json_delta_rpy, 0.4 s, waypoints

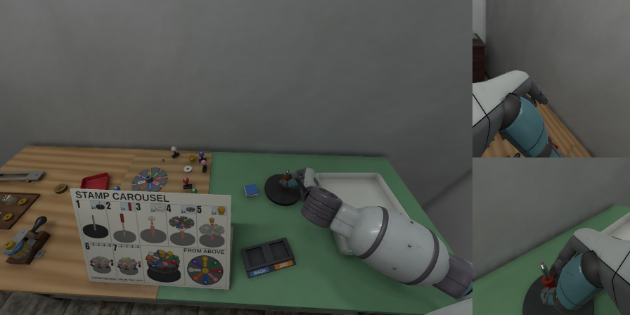R 596 -319 77, 61 34 -71, 48 -88 0, 6, tips 23 39 153, 24 75 155, 8 55 78. L 536 504 559, 54 -55 -64, -69 -72 5, 83, tips 21 14 152, 22 -126 154, 8 -54 93. Base. Head -13 45. Camera 178 -18 677, 69 -16 -71, -22 -97 0

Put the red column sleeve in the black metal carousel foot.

{"right": {"position": {"x": -0.1, "y": 0.3, "z": -5.7}, "rotation": {"roll": 0.0, "pitch": -0.1, "yaw": 0.0}, "grip": 0.00, "thumb": {"thumb_x": 2.0, "thumb_y": 13.8, "thumb_z": -4.0}, "index": {"index_x": 1.3, "index_y": -12.4, "index_z": -4.3}, "middle": {"middle_x": 0.0, "middle_y": 0.0, "middle_z": -0.1}}, "left": {"position": {"x": 0.0, "y": 0.0, "z": 0.1}, "thumb": {"thumb_x": -0.1, "thumb_y": -0.3, "thumb_z": 0.1}, "index": {"index_x": -0.2, "index_y": -4.0, "index_z": -1.5}, "middle": {"middle_x": 0.0, "middle_y": 0.0, "middle_z": -0.1}}}
